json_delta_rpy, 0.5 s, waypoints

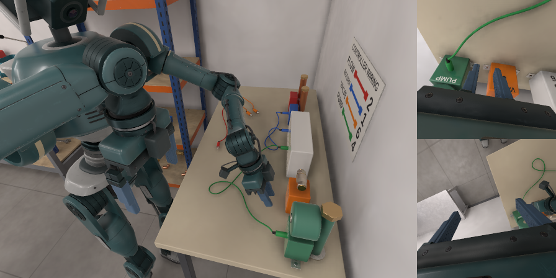R 376 -180 352, 0 0 -100, 0 100 0, 110. L 544 64 83, 43 2 -90, -8 100 -2, 29. Base. Camera 606 -385 663, -37 69 -62, 90 42 -8

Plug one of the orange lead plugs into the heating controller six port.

{"right": {"position": {"x": 0.0, "y": -0.3, "z": -0.1}}, "left": {"position": {"x": -76.1, "y": 175.9, "z": -6.7}, "rotation": {"roll": 0.3, "pitch": -0.1, "yaw": -13.6}}, "base": {"forward": 0.1, "left": 0.0, "turn_left": 0.0}}
